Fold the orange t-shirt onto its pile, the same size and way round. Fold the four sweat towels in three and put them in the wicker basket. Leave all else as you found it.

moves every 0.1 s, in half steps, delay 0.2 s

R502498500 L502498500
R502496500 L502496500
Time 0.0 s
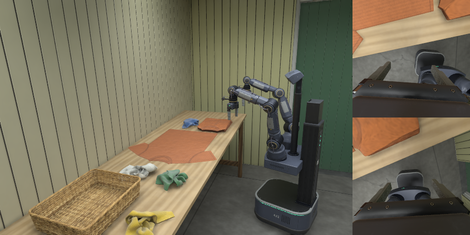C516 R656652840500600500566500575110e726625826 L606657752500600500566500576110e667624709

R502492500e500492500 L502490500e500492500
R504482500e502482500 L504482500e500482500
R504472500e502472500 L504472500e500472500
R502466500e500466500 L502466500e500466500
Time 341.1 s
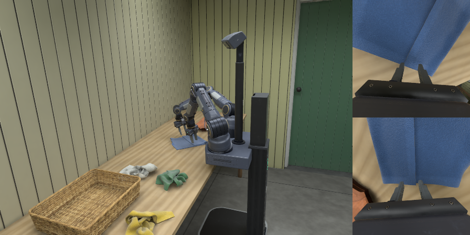C516 R502697785520598509411522460039e562607781 L524698738517597516568477570037e531581681

R440474468493504519500 L466468476492486507504
R442490472495504514500e477516494 L468468474492486505500
R442506476497502510500e467530492 L470468474494486504500
R440518480497500508500 L472466474494484504500
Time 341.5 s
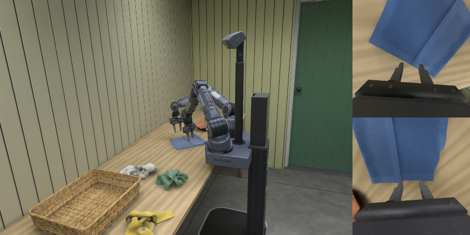C516 R490690780507600503408508462043e560605780 L516692734511599513562483577041e534577678

R445524484 L478468476494486504503
R459524489498500504500 L484476479494490504500
R473518492 L491484485496494504500e518496501
L497492492
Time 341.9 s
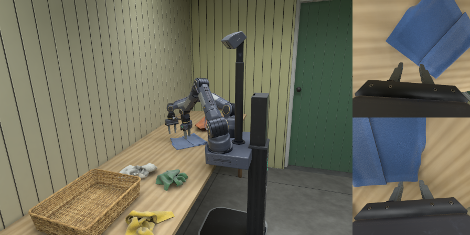C516 R478693776502600501407502463043e552612777 L510686729507599509554488584044e536573675

hold
hold
hold
hold
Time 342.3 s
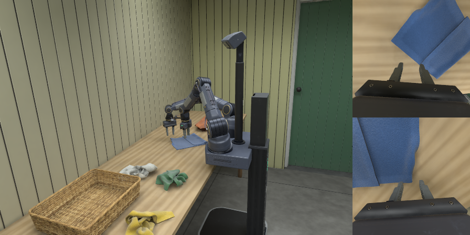C516 R474696775501600500407501463043e549614776 L509684728505600508552491585044e538572675

L504498502502496498500
L509500509504492498500
L513500519508484495500
L518500529512478493500
L523500536515470489500
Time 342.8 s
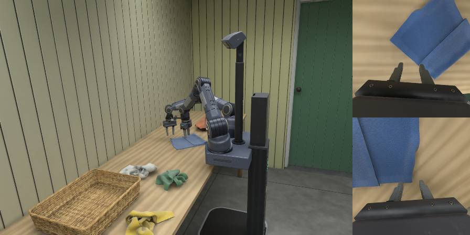C516 R474696775501600500407501463043e549614776 L510684729506599510548489587044e538572675

L525500544517462487500e503508508
L528498552519456485500e507510510
L531496560521448480500e507510512
L529494564522442476500e503510510
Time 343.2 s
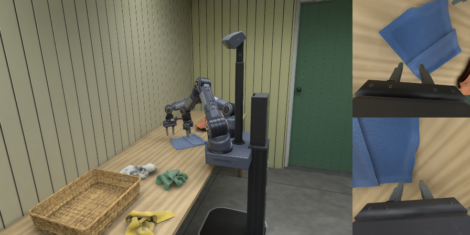C516 R474696775501600500407501463043e549614776 L514684738510597522525476594044e538573676

L527492566524434472500e503510510
L523492566524428470500e505512510
L519490565522424466500e505512512
L513488563521418462500e503514512
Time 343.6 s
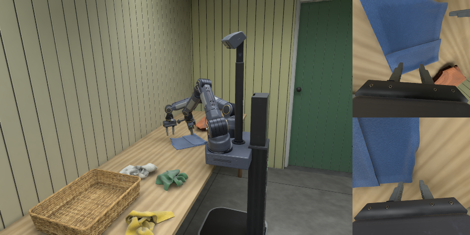C516 R474696775501600500407501463043e549614776 L520683751513590542479462590044e540575678

L504490558519414458500e503514512
L498494548517412455500e505516512
L493498541516406451500e505516512
L488504529516404449500e505516512
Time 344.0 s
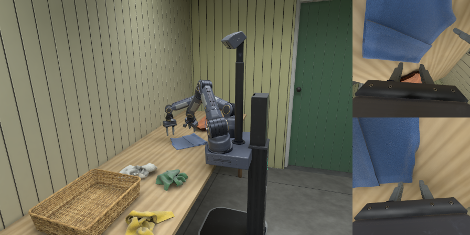C516 R474696775501600500407501463043e549614776 L522682764506580559423466554044e542577680

L485512515514402447500e507516514
L478516504512398443500e503514512
L453514489512386439500
L420506470513372433500
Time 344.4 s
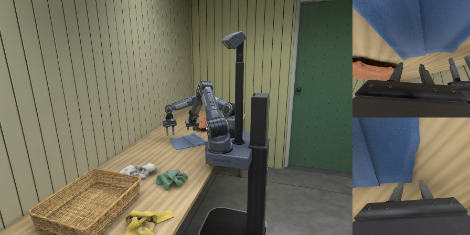C516 R474696775501600500407501463043e549614776 L519684770490575566401499486044e543580683

L398498451515368433500e447496486
L395498438515366435500e436492479
L408504429516370439500e438496478
R502498498 L422508422514372443500
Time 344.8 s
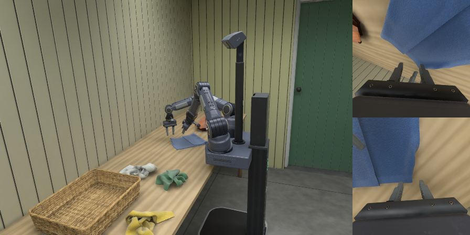C516 R474696775501600500407501463043e549614776 L502685764471579554458541419044e538581682

L440514418510380447500
L456514421506388451500e451502482
L470514422503392454500e449504482
L485512429501402460500e456504481
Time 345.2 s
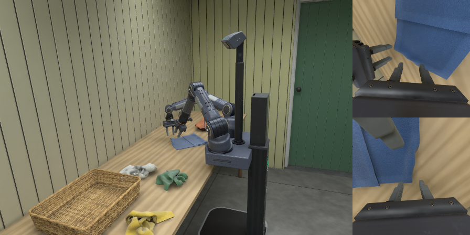C516 R474696775501600500407501463043e549614776 L487687748466589531552546428044e528579678

L495508436499410462500
L504504444497418466500
L509500453496428470500
L511500459496436472500e471506486
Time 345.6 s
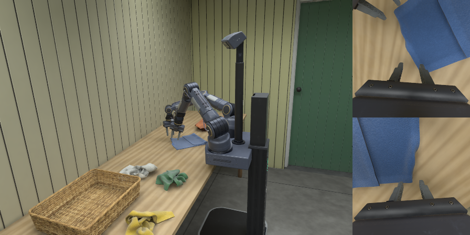C516 R474696775501600500407501463043e549614776 L484690734479597511596523482044e519580674

L512498467496448476500e471506486
L512498475497458482500e477504490
L511496483497470486500
L507496485497478490500
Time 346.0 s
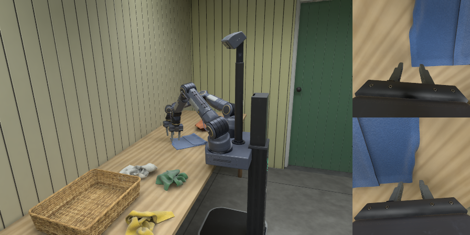C516 R474696775501600500407501463043e549614776 L486690727494600502597505524044e513580671

L503496492498488494500
L504498496
hold
hold
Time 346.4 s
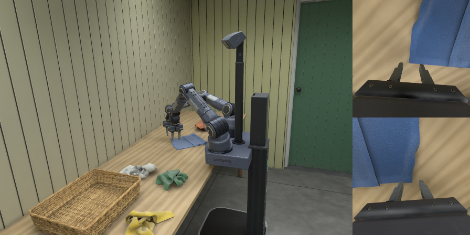C516 R474696775501600500407501463043e549614776 L487690725500600500593500537044e511580670

R502500496 L500502496
R505510492 L502520496502500498500
R509524487502500498500 L502540498
R511530485504500496500 L504554498502500496500
R509530485 L504554498504500496500
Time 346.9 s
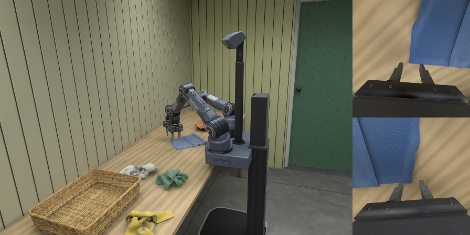C516 R475697775501600500407501463043e549614776 L487691725501600500593499537044e511581670

R511528485502500496500 L504550496504500496500
R509524489 L502538498502500496500
R505514492 L502524498
L502506498502500500500
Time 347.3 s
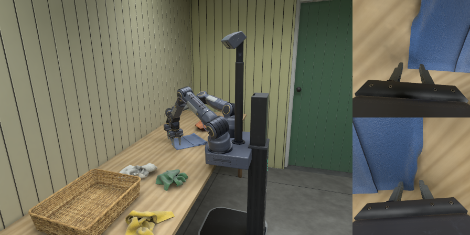C516 R477703772503600502407504463043e548616776 L488702725503600502593496537044e507587673

hold
hold
L500498498
hold
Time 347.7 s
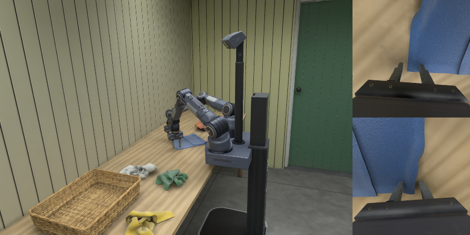C516 R477705772504600502407504463043e548617776 L488705725505600502593495537044e506590673

hold
L500498498
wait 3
R502500498 L502500498
R502502498 L502502498
R502504498 L500504498
R502504498 L500506498
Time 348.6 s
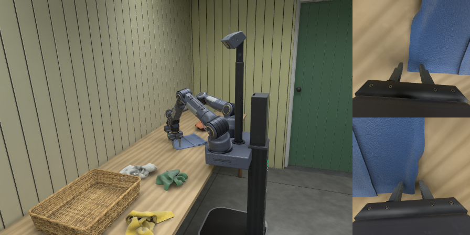C516 R477705772504600502407504463043e548617776 L488705725505600502593495537044e506590673

R502506498 L502506498
R502506498 L502504498
R502504498 L502504498
R502504498 L500504498
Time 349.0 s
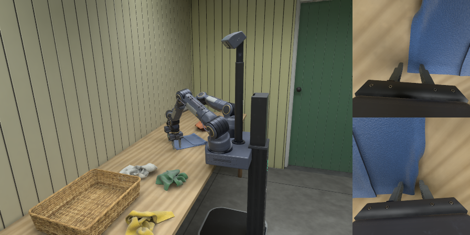C516 R477707772504600502407504463043e548618776 L488707725505600502593495537044e506591674

R502506498 L502506498
L502506498
L502506498
hold
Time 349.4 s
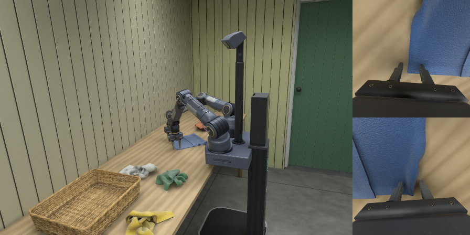C516 R477708772504600502407504463043e547618776 L488708725505600502593495537044e506591674

R504504498500500500493 L502504498500500500492
R506504500 L506504500
R508504499500500500487 L508504501500500500486
R508502499 L510504501
R508504499500500500493 L508504499498500502485
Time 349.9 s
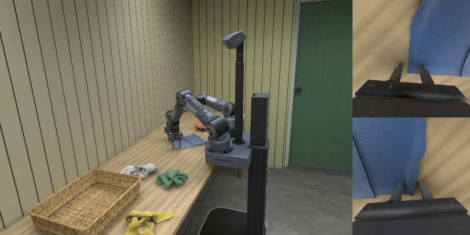C516 R478708772504600502407505463037e547618776 L488708725505600503593494537044e505592674

R508504499 L506504500
R508502499500500500493 L508504499500500500490
R510502501 L510504499500500500500
R510504501500500500491 L510504499500500500492
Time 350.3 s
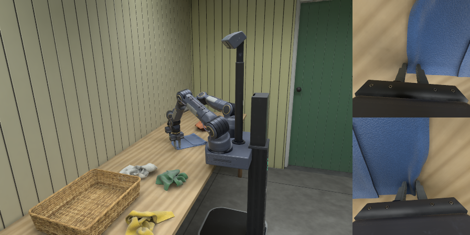C516 R479708772504600503407505463023e548618776 L490708726505600502593495537025e507592675

R514504505500500500492 L516504501500500500492
R514502503500500500495 L514504501
R510502503500500500495
R506504502500500500495
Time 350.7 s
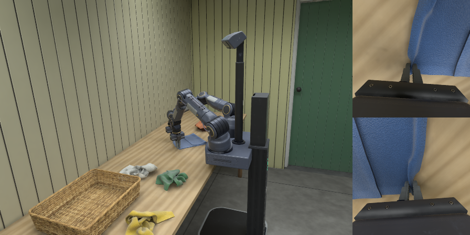C516 R481708773504600503407505463010e550617777 L491708726505600503593494537007e507591675

hold
hold
hold
hold
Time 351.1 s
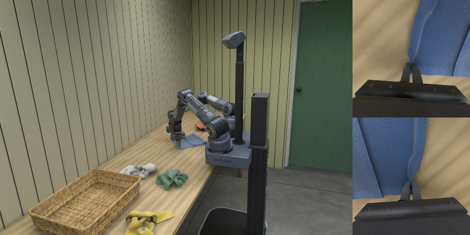C516 R482707773504600502407505463006e551617778 L492708727505600503593495537007e508591675

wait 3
R502502500
hold
hold
R502500500 L506500498498500500500
R502496500 L506494498
R504490500498500502500 L506486498498500502500
R506484502 L508478497
R508478501498500504500 L510470501498500504500
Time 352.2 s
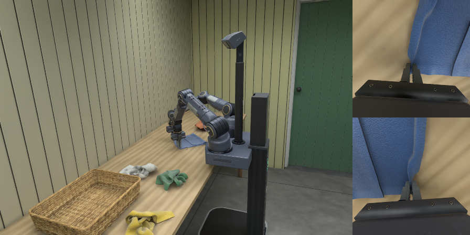C516 R482707773504600502407505463006e551616778 L493707727505600502593495537006e509591676

R508474501 L512464501498500504500
R510472503498500504500 L514464501496500504500
R512470503498500504500 L516462503496502504500
R514472505498500506500 L519464507498502504500
